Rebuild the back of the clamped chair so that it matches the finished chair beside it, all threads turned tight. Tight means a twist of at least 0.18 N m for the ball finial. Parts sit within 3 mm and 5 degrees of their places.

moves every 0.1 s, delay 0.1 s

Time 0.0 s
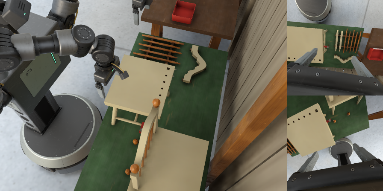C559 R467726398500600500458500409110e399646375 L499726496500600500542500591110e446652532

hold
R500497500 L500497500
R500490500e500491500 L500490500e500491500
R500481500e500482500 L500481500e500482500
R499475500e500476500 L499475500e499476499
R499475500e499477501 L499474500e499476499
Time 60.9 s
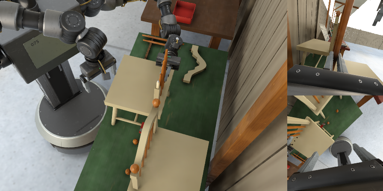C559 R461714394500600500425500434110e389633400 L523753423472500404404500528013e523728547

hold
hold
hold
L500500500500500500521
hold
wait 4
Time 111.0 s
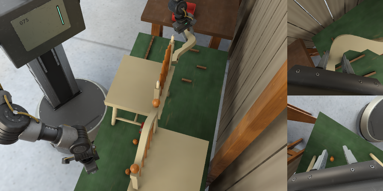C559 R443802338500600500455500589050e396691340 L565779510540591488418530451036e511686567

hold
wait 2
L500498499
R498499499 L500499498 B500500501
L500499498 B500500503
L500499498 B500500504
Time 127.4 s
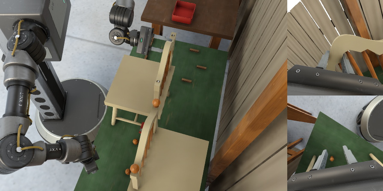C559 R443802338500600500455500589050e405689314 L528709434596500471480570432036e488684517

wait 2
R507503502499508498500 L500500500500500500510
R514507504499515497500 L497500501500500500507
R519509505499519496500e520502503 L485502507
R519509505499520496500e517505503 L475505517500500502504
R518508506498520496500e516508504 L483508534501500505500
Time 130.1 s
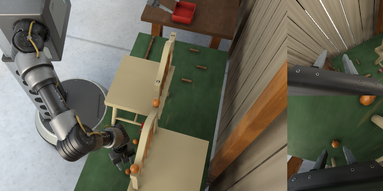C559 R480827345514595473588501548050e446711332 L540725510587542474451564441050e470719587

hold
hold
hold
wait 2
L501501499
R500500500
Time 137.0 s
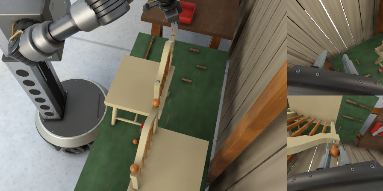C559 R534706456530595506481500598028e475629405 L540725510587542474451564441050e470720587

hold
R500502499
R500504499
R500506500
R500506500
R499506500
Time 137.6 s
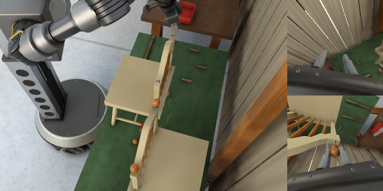C559 R534708456530595506481500598028e475630404 L540725510587542474451564441050e470720587

R499506499
R499506499
R499507500
R500507500
R500506500
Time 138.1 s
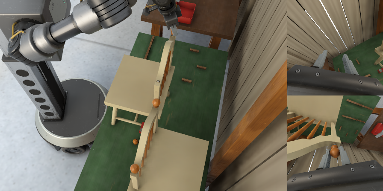C559 R534711456530595506481500598028e476631404 L540725510587542474451564441050e470720587

R500505500
R500504500
hold
R500502499
R499502500
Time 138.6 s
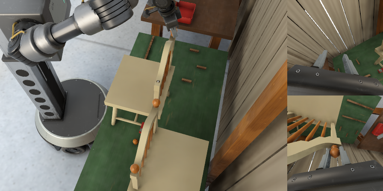C559 R534713456530595506481500598028e477633404 L540725510587542474451564441050e470720587

R499503500
R500502500
R500503500
R500504500
R500500500
hold
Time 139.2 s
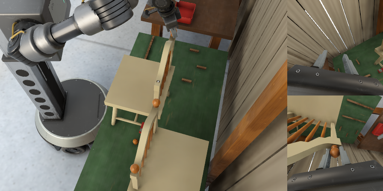C559 R534714456531595506481500598028e478633403 L540725510587542474451564441050e470720587

hold
hold
hold
hold
R500500499500508500500
R500500499500515500500
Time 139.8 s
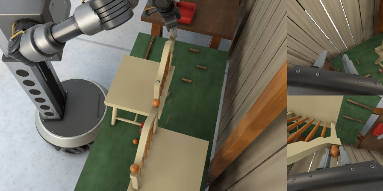C559 R534714456530595506482500598028e478633403 L540725510587542474451564441050e470720587

R500500499500520500500
R500500499500520500500
R500500499500520500500
R500500499500520500500
R499500499500520500500
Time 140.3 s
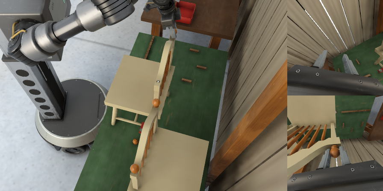C559 R534714456530595496515500599028e478634409 L540725510587542474451564441050e470720587

R499500499500521500500e498498519
R499500499500520500500e496495521
R500500499500520500500
R500500499500520500500e497499520
R500500499500519500510
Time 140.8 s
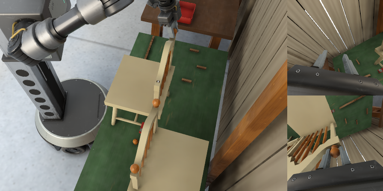C559 R534714455527595485549500587028e478633418 L540725510587542474451564441050e470720587

R499500499500512500500e497498514
hold
hold
R500499500501500501500
R500500501503500505500
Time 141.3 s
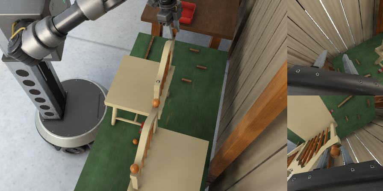C559 R534714455524595482561500579038e476633423 L540725510587542474451564441050e470720587

R499500501507500509500
R498500501509500511500
R498500500509500512500
R498500501509499512500
R498499502509500511500
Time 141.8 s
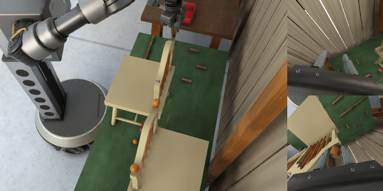C559 R533714455508599493561500579038e478635421 L540725510587542474451564441050e470720587

R498499501506500507500
R499500500
hold
R500500500500500500462
hold
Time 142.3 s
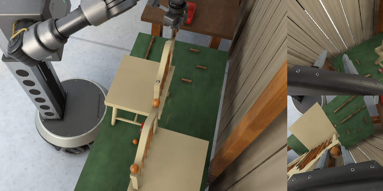C559 R533714456500600500561500580038e480638420 L540725510587542474451564441050e470720587

R500500500
hold
hold
hold
R499500500500521500500e501501501
R499501500500543501500e500500501
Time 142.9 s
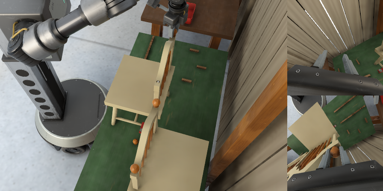C559 R533714456500600500561500580028e480638420 L540725510587542474451564441050e470720587

R500501499500555501500e500501501
R500501499500555500500e501501500
R500501499500557500500e501501500
R499502500500556501500e501501501
R499502500500556501500e501502501
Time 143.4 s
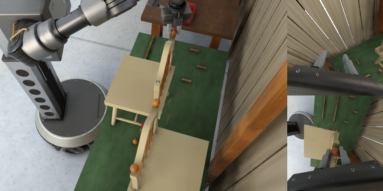C559 R533714456500600500600500507028e480638420 L540725510587542474451564441050e470720587

R499502500500556500500e502501501
R500502500500556501500e500501501
R500502499500556501500e500500501
R500502499500556501500e500501501
R500502500500556500500
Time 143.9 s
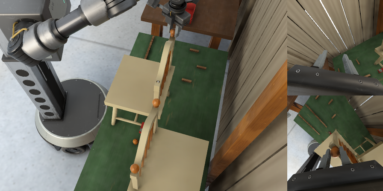C559 R533714456500600500562500422028e480638420 L540725510587542474451564441050e470720587

R500502500500557500500e504506499
R500502499500552501510e502503500
R500502499500534501500
R500501500500514500500
hold
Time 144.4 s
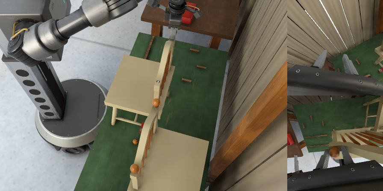C559 R533714456499600500481500402038e481639420 L540725510587542474451564441050e470720587

R499499500500496500500
R499499500500477500500
R500500500500456500500
R500499500500443500500
R500499500500440500500
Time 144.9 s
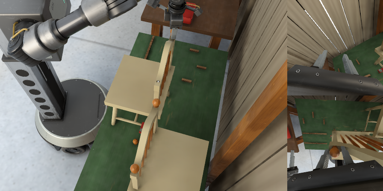C559 R533714456499600500508500400038e480638421 L540725510587542474451564441050e470720587

R500499500500439500500
R500499500501440500500e497494499
R500500500501440500500e499498498
R500500500501440500500e501501498
R500500499500439499500e501501500
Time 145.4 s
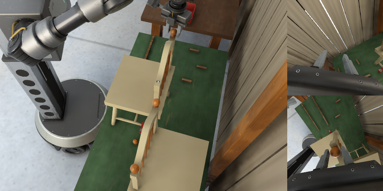C559 R533714456499600501590501456038e478634421 L540725510587542474451564441050e470720587

R500499500500440499500e500500500
R499500500500439500500e500500500
R499500500500439500500
R500500500500439500500e499499500
R500500500500440500500e500502500
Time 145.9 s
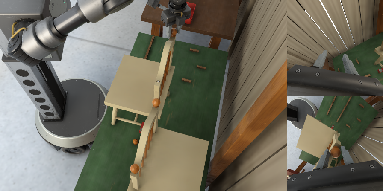C559 R533714456499600500583500556038e477634421 L540725510587542474451564441050e470720587

R500500500500440500500e501502499
R500500500500440500500e500501499
R500500500500440500500e499500499
R500500500501440500500e500500499
R500499500500440500500e499499499
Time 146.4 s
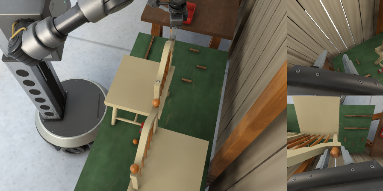C559 R533714456499600500494500600038e478634422 L540725510587542474451564441050e470720587

R500499500500440500500e499500499
R500500500500440500500e499499500
R500500500500440500500e499499499
R500500500500439500500e499500499
R500500500501439500500e500500499
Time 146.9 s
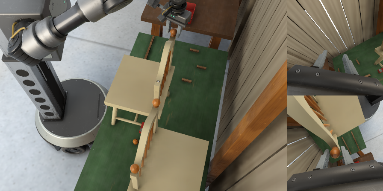C559 R533714456500600500411500546038e477634422 L540725510587542474451564441050e470720587

R500500500501440500500e500500499
R500499499500440500500
R499500500500440500500
R499499500500444500500
R499500500500462500500
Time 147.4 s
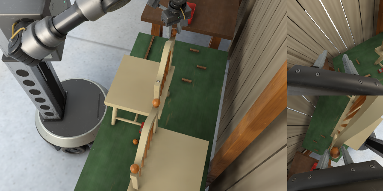C559 R533714456500600500416500446038e476632422 L540725510587542474451564441050e470720587

hold
hold
R500500499500500500462
R500500500
hold
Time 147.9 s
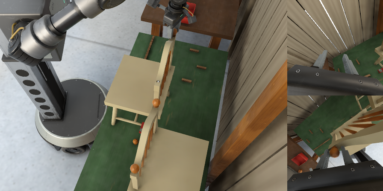C559 R533714456500600500438500421038e475630423 L540725510587542474451564441050e470720587

hold
hold
hold
R500500500500504500500
R500500500500523500500
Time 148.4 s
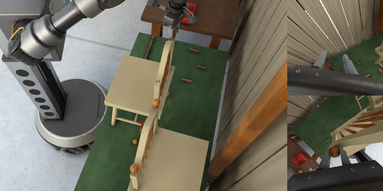C559 R533714456500600500438500421028e475630423 L540725510587542474451564441050e470720587

R500500500500543500500
R500500500500555500500
R500501499500557500500
R500501499500558500500
R499501500500558500500
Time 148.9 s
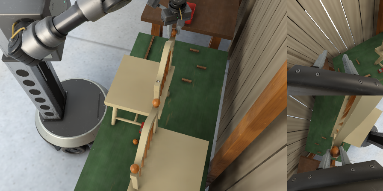C559 R533714456499600500403499478028e477634422 L540725510587542474451564441050e470720587

R500501500500558500500
R500501500499558500500e503506499
R500501500499557500500
R499501500499558500500e501502500
R500501500500558500500e500500499
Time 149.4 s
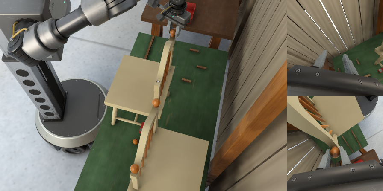C559 R533714456499600500428499570028e480638420 L540725510587542474451564441050e470720587

R500501499500558500500e499498500
R500501499499557500500e499499501
R500501499499557500500e500500501
R500501499499558500500e500501501
R500501499499557500500e500501502
